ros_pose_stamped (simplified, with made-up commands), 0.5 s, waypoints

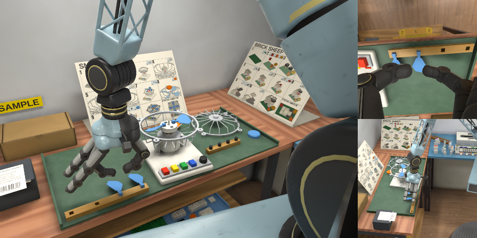R 557 191 95, 2 2 -100, -8 100 2, 17, tips 0 -22 158, 30 124 158, 0 19 161, -30 125 157. Camera -49 235 566, 84 -29 -46, -32 -95 1
pose: {position: {x: 0.5566, y: 0.1906, z: 0.0952}, orientation: {x: -0.042, y: 0.999, z: 0.009, w: 0.010}}
gripper: {position: 0.0174}
thumb: {thumb_x: 0.0000, thumb_y: -0.0216, thumb_z: 0.1577}
index: {index_x: 0.0303, index_y: 0.1238, index_z: 0.1579}
middle: {middle_x: 0.0000, middle_y: 0.0192, middle_z: 0.1606}
ring: {ring_x: -0.0303, ring_y: 0.1248, ring_z: 0.1570}

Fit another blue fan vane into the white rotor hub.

pose: {position: {x: 0.5523, y: 0.1967, z: 0.0244}, orientation: {x: -0.103, y: 0.995, z: 0.008, w: 0.004}}
index: {index_x: 0.0303, index_y: 0.1240, index_z: 0.1577}
middle: {middle_x: 0.0000, middle_y: 0.0193, middle_z: 0.1605}
ring: {ring_x: -0.0303, ring_y: 0.1247, ring_z: 0.1572}
